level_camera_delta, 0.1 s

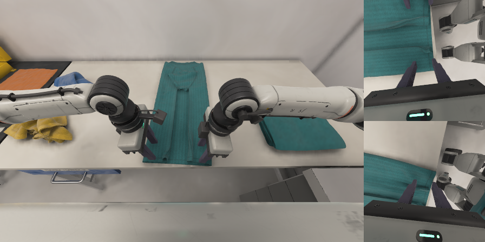R 71 436 179, -13 99 0, 0 0 -100, 50. L -104 435 190, 14 99 0, 0 0 -100, 50. Base. Head 0 54. Camera 1289, 0 81 58, 100 0 0

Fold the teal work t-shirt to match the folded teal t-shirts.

R499504500500500500500 L499504500500499500500 B500500500 E501500
